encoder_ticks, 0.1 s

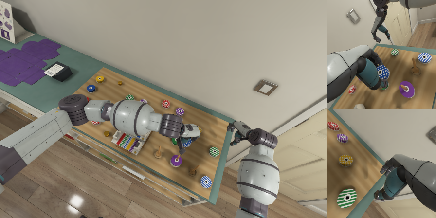R joints 67 49 -32 70 67 -66 -16, 851 -504 121, -1 0 -100, 95 32 -1, 73, tips 22 11 154, 30 104 154, 5 105 155. L joints 89 9 -75 98 45 -78 47, 657 -264 191, 0 0 -100, -80 60 0, 51, tips 22 -23 153, 30 -94 154, 6 -95 154. Torso joints 509. Base. Camera 280 -222 944, 55 16 -82, 42 -90 10
2814,2608,1684,2846,2807,1296,1869,73,22,11,154,30,104,154,5,105,155,3064,2147,1197,3161,2559,1162,2580,51,22,-23,153,30,-94,154,6,-95,154,509,0,0,2048

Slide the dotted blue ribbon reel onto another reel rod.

2814,2609,1685,2847,2807,1296,1869,73,22,11,154,30,105,154,5,105,155,3066,2090,1188,3154,2550,1144,2595,36,23,-35,151,29,-86,154,7,-91,153,509,0,0,2048
